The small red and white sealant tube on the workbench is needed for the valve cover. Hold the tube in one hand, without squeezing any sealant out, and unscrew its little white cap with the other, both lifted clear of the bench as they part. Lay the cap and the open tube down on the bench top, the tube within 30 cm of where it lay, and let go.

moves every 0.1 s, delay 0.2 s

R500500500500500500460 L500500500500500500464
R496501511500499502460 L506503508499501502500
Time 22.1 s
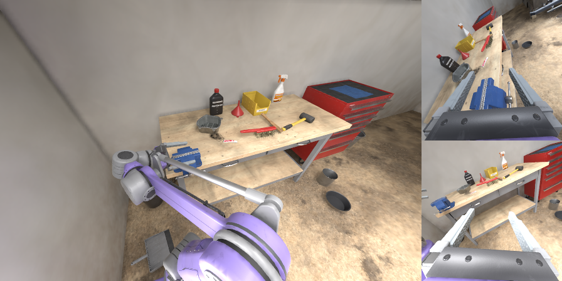C541 R603618258496526596592538493080e513558191 L479611358571538558543541420080e513563260

R490503527499497505460 L515508522498502506500
R486505539499496507461 L522511533497503509500
R484505544499496507500 L525513538496503511500
R483505545498496507500 L527514540496503512500
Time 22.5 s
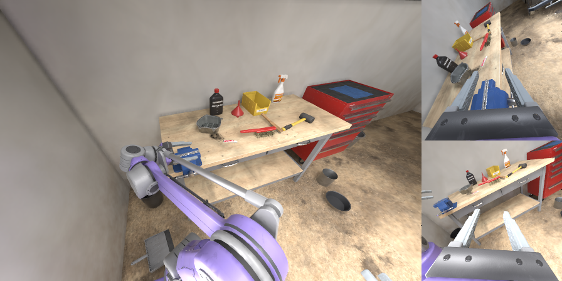C541 R599619270490527596589545497033e515558190 L486615368569547554536542417044e510562259

R482505544498496508500 L527514541497504512500
R483505544498495508500 L527514541496504512500
R483505545498495508500 L527514541496504511500
R483505545498496508500 L527514541496505511500
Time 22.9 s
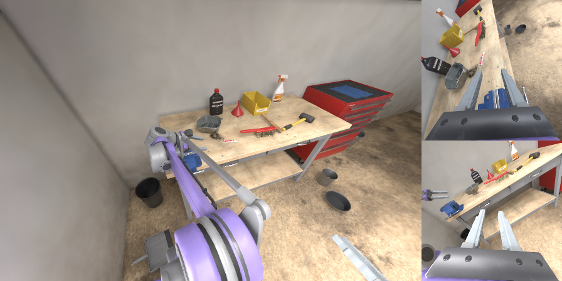C541 R591621290480528594583555501030e521558190 L498621386563562547524542412044e501560264

R483505545498496508500 L527514541496505511500
R483505545498496507500 L527514541496505511500
R483505545498496507500 L527513541496505511500
R483505544497495508500 L527513541495505511500
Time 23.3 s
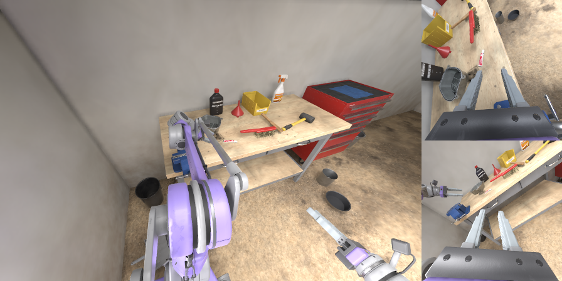C541 R584623309471528591577564505030e529559195 L509627404555575537510539408044e495559279

R484505544497495508500 L526513541495505511500
R484505544497496507500 L526514540495505510500
R483505544497496507500 L527516539495506510500
R483505544497496507500 L526520535496506510500
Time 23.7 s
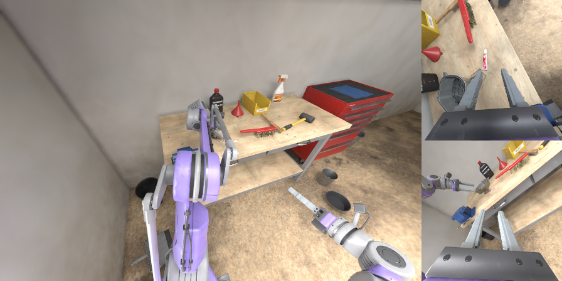C541 R577625326463529588569572506030e537562204 L519632419546584528498533405044e495563299

R483505544497496507500 L524526531496506509500
R484505542497496507500 L520530522496505508500
R485504540497496507500 L515532513497503506500
R489502528498497505500 L509523505498502503500
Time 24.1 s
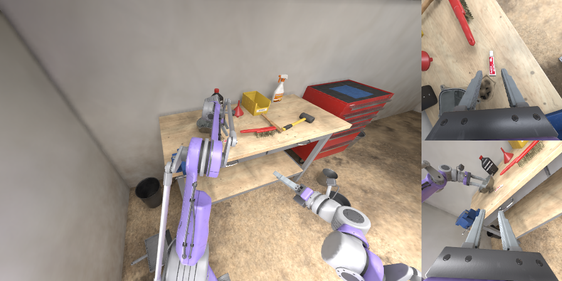C541 R569628347453528584560580507030e543568216 L530645433535592517485524404044e498573318

R495501512 L504510501
R499500501500500500500
hold
L500500500500500500497
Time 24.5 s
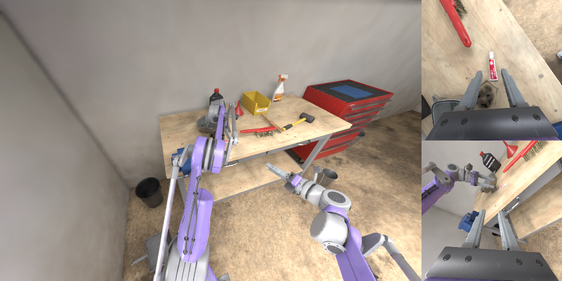C541 R567628353450528582557582507030e545571222 L532649434534593516483522404044e500576322

L503510502500500500496
L509524504
L512530504500500500497
L511528504
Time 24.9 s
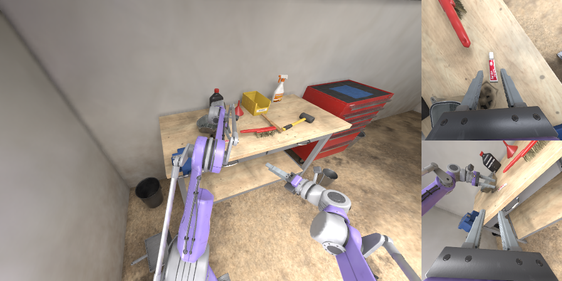C541 R567628353451528582557582507030e545571222 L534654435534593516483522404040e501577323

L509522504500500500497
L506517503
L503510501500500500497
hold
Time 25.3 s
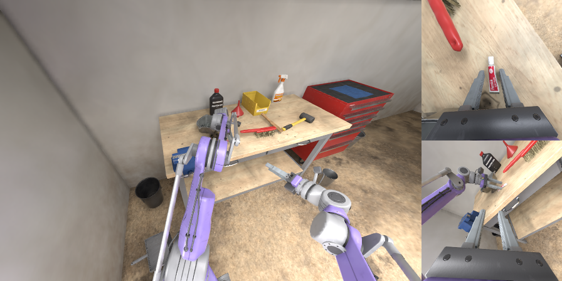C541 R567628353451528582557582507030e545571222 L538664436534593516483522404034e502581327

L501501500500500500497
hold
L500500500500500500497
hold
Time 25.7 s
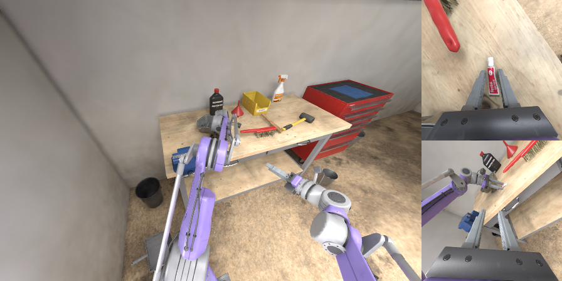C541 R567628353451528582557582507030e545571222 L538665436534593516483522404028e503581327

L500500501500500500497
hold
L500500500500500500497
hold
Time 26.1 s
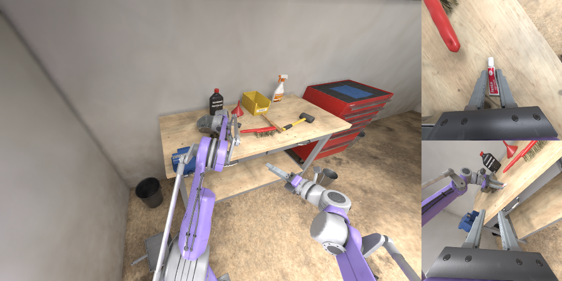C541 R567628353451528582557582507030e545571222 L538665436534593516483522404022e503581327

L500500500500500500497
hold
L500500500
L500500500500500500496
L500500500500500500508
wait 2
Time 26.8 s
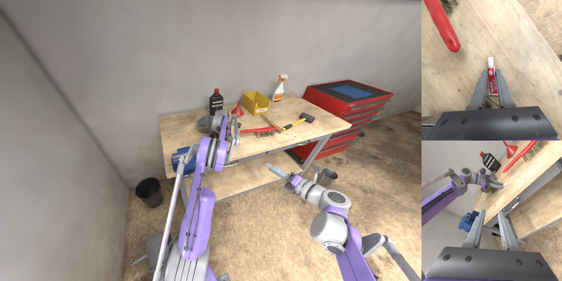C541 R567628353451528582557582507030e545571222 L538665436534593516483522404019e503581327

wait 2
R495501514499499502500 L498487498501503498500
R490503528497497504500 L496474496502505496500
R486504537496496506500 L495471492504509493500
R485505540496496506500 L496473487505512489500
R484505542496496506500 L496476481506514488500
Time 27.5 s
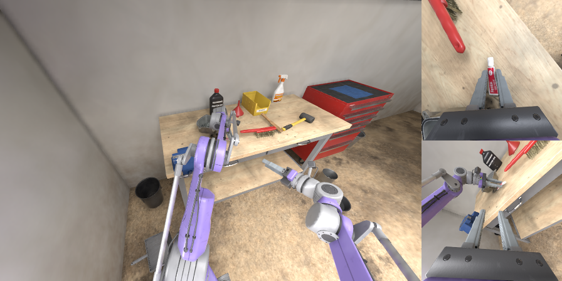C541 R563629362446528579553585506030e547576229 L537657434540590516477527406019e500577324

R483505542496496506500 L496480477507514488500
R482506542496496506500 L495484475507513487500
R481506540496496506500 L495486474508513487500
R479507537496496506500 L495487473508513488500
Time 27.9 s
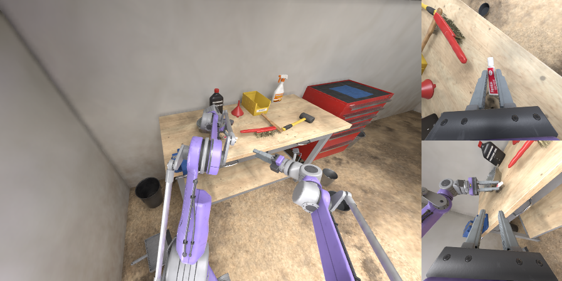C541 R554632383437528573543590503030e549589244 L535647424561578515464544417019e496571316

R478508532496497506500 L495488472509512488500
R479508526497498504500 L495488472509511487500
R482507520498499502500 L495489474509510488500
R489504511 L496493484506506493500
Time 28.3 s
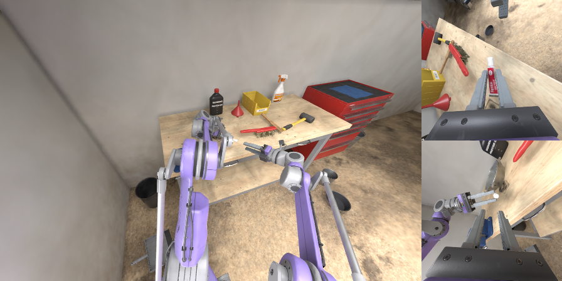C541 R545635396432527568537593500030e548605257 L533642412576563513461561431019e494567308

R496501504
R500500500
hold
hold
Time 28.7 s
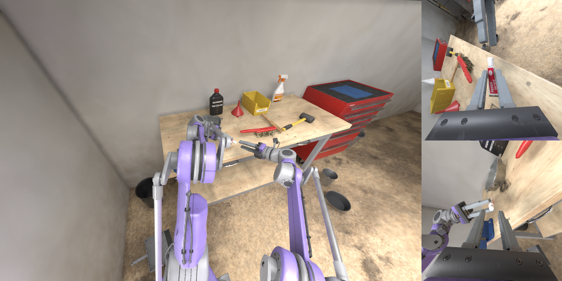C541 R543636398432527568537593499030e547608259 L532641409579560513461565435019e493566306

R500500500
R496501504500500501493
R490504511
R486506514501499501500
R487506514
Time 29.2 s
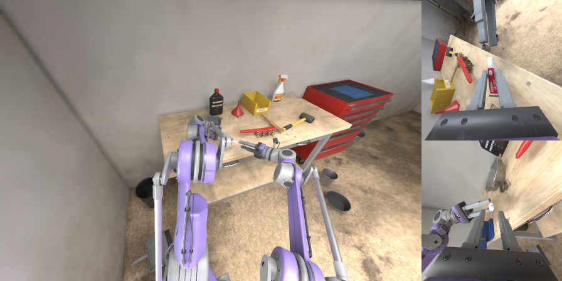C541 R542636399432527568536593499030e546611261 L532641409579560513461565435019e493566307

R490504511
R491503508
R494502505
hold
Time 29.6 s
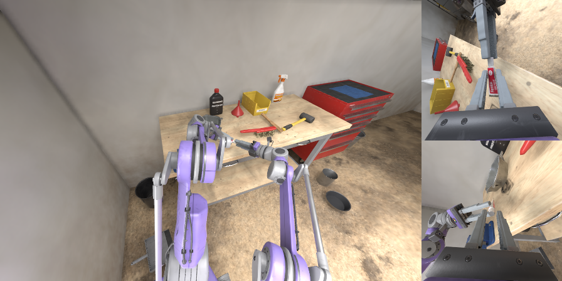C541 R537638404431526568535594500023e544618264 L532641409579560513461565435019e493566306

R500500501
R500500500500500501477
R500500500
hold
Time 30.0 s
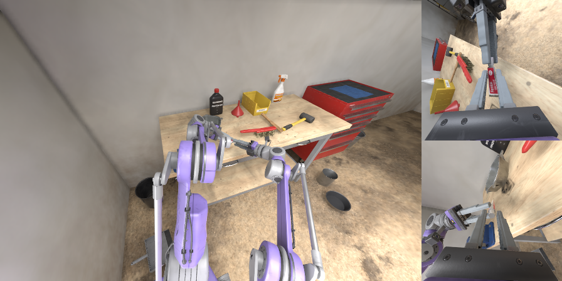C541 R536639405431526568535594500023e544620265 L532641409579560513461565435019e493566307

hold
hold
hold
R500500500516495484500 L500500500498501502500
R500500500532489468500 L500500500496502504500
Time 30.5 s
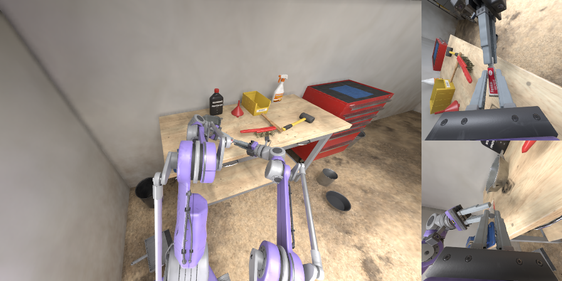C541 R536639405431525568534594500013e544620265 L532641409579560513461565435019e493566307

R500500500538486462500 L500500500495502505500
R501500500538486462500 L500500500495502505500
R501499500538486462500 L500500500495502504500
R500500500538486462500 L500500500495502504500
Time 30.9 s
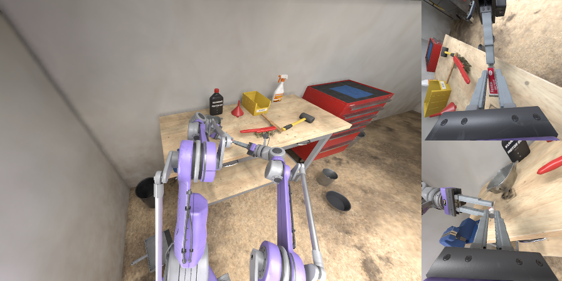C541 R536639405431525568566560544013e544619264 L532641409576565507456559432019e494566308

R500500500538485462500 L499500500496502505500
R500500500538485462500 L500500499496501505500
R501499500538486462500 L500500499495501505500
R500500500539486461500 L500500500495502504500
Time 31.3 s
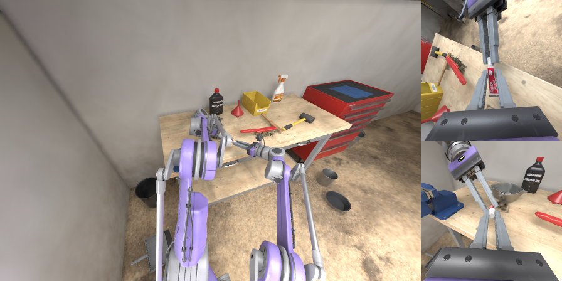C541 R536639405431525568566485573013e544620265 L532640409571570500450551430019e494567310

R500500500539486461500 L500501500495502504500
R500500500538486462500 L500500500495502505500
R500499500538486462500 L500500500495502505500
R500500500538485462500 L500500500496502505500
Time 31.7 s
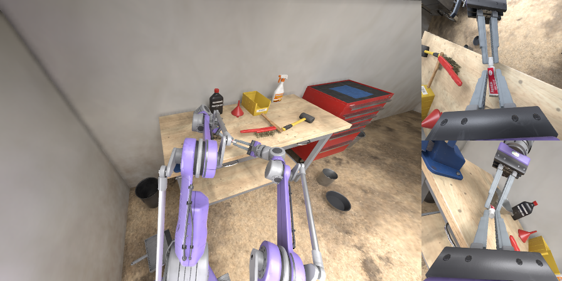C541 R536639405431526568523419553013e544618264 L532641409566574493445542428019e495569313

R500500500538485462500 L500500500496502505500
R500500500538486462500 L500500500495502504500
R500500500538486462500 L500500500495502504500
R500500499538486461500 L500500500496501505500
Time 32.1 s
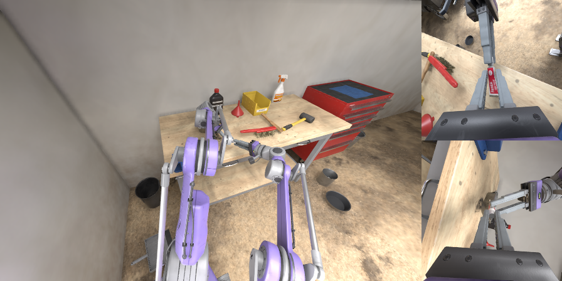C541 R536639405431525568458410491013e544619265 L532641409560579485440531427019e495571317

R500500499538486461500 L500500500496501505500
R500500499538485462500 L500500500495502504500
R500500500538485462500 L500500500495502504500
R500500500538486462500 L500500501495502505500
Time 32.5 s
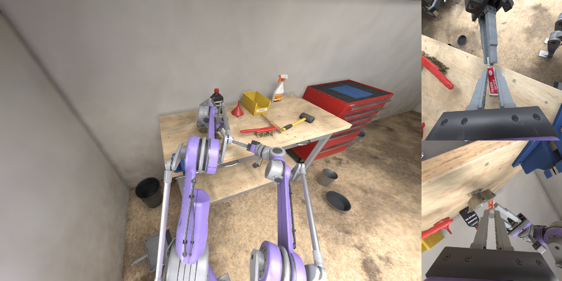C541 R536639405431526568429456445013e544619265 L532641409554581479436523426019e496574320

R500500500538486462500 L500499500496502505500
R500500500538486461500 L500500500496501505500
R501500500538486461500 L500500500495501504500
R500500500538486462500 L500500500495502504500
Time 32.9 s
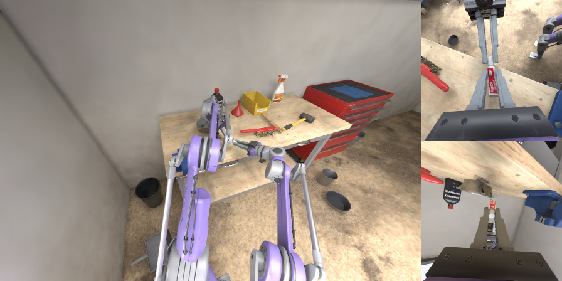C541 R536639405431526568445543428013e544619265 L532641409547583471433512427019e497577324

R500500500538485462500 L500500500495502505500
R501500499536486464500 L500500499496502505500
R501500499523492478500
R502499498 L500500500499500501500
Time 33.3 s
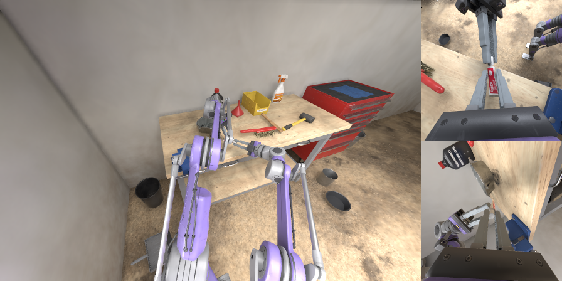C541 R536639405431526568498593462013e544619265 L532641409540584463430502428019e498581328

R501499498501500499500
L500500500
R500500501
hold
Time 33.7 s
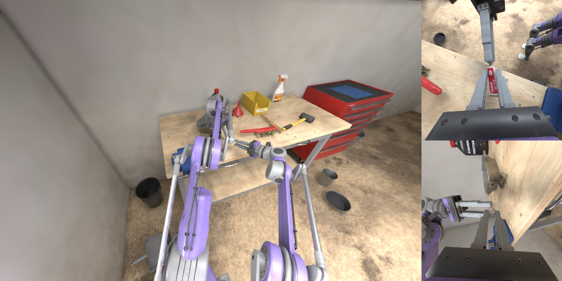C541 R536639404431525568505595469013e545617264 L532641409539584463430501428019e498581329

R500500500
R502500498
R510497491500502499500
R520495485500505497500 L500500501
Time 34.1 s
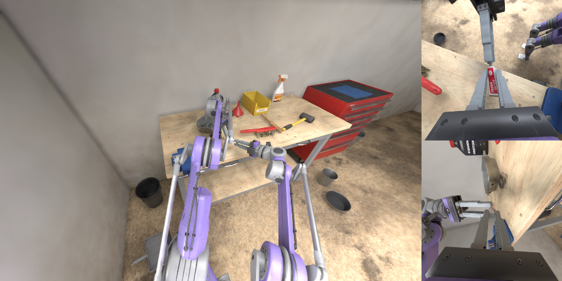C541 R536639405431525568505595469013e545617264 L532641409539584463430501428019e498581328

R525498490500510494500 L501502505502497501500
R526504501500514491500 L502505511503494502500
R522510514501515489500 L502507514504493503500
R517514522502515487500 L503508515504493503500
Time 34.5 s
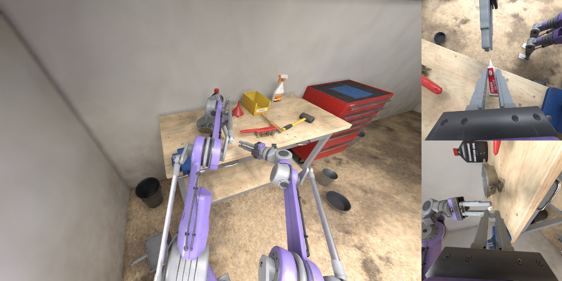C541 R546638401444530577508595469013e546603257 L532642411540585466433502425019e498581329

R513515525503514486500 L503508515505492503500
R512514524503512485500 L503508515505492503500
R512512522503510484500 L503507515504492502500
R510511520502509483500 L503507515504492502500
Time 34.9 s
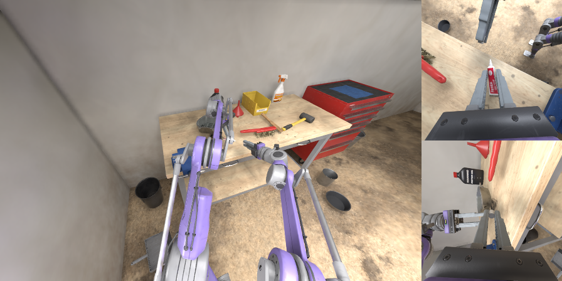C541 R553644411466536587521593470013e543604259 L533645418539589476442504419019e499582329

R509511518502507482500 L502508515505492502500
R509510516502505481500 L503508514505492502500
R508510513502504480500 L503508513504492502500
R507509511501503481500 L503509513504492502500
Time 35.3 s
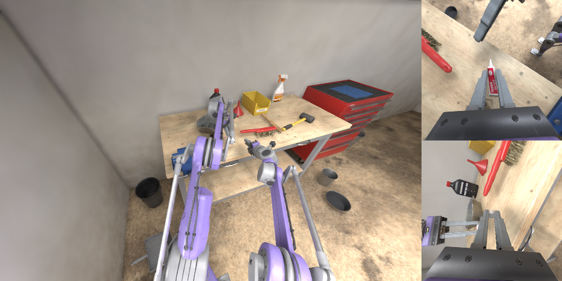C541 R557648418483539591539587470013e540610263 L534648423539591485451507413019e500582329

R506509510500501481500 L503510514505492502500
R505509509500500481500 L503510513505492501500
R505509507500500481500 L503510512504492501500
R504509506499499481500 L503510511504492501500
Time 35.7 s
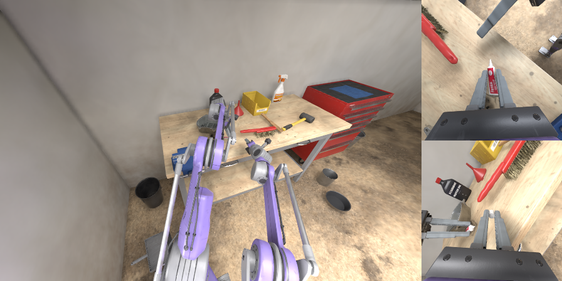C541 R560653423499540592564571470013e537615266 L536653430537593497463512408019e500582329

R503509506499499481500 L503512510505492501500
R503508505499498481500 L502513508505492501500
R503508503498498481500 L502512507504492501500
R503508503497498481500 L503512505504493501500
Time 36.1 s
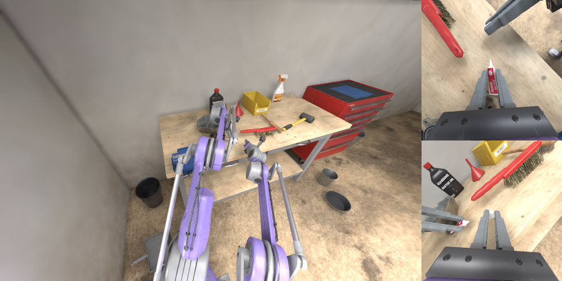C541 R561657426509540591582549471013e535619268 L537658434535593508474518405019e501581328

R502508503497498481500 L502511503503495500500
R502508502497498481500 L501510502502496500500
R502509502496498482500 L501508501
R502509502496498483500 L501506501
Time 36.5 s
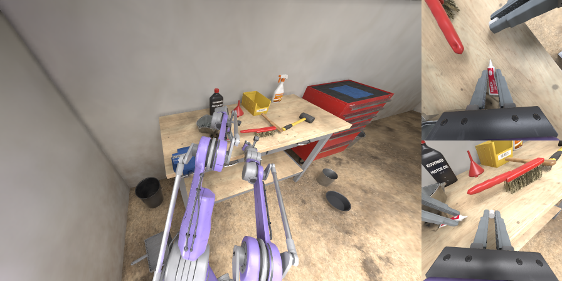C541 R563660427517540590593522472013e533623269 L538663436534593515482522404019e502580327

R502510502498499489500 L501505501
R501510502 L501504501
L501502500
R500502500
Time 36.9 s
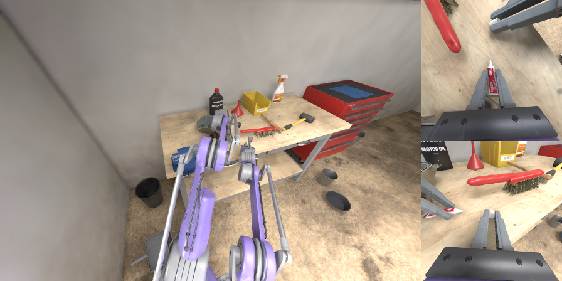C541 R563664428522540589596505474013e532627270 L538665436534593515482522404019e503581327

hold
hold
R500500500500499500510 L500501500500500500510
R500500500500499500506 L500501500500500500508
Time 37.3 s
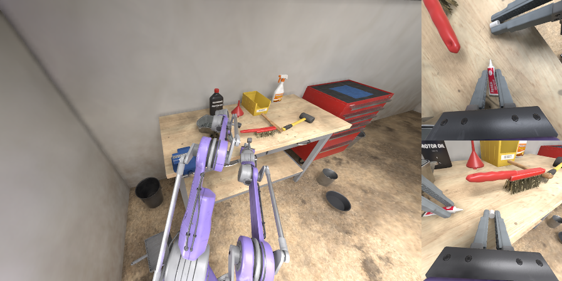C541 R563665428522540589596506473013e532628271 L538665436534593515482522404019e503581327

hold
hold
R500499499 L499498500
R498492492 L497489499
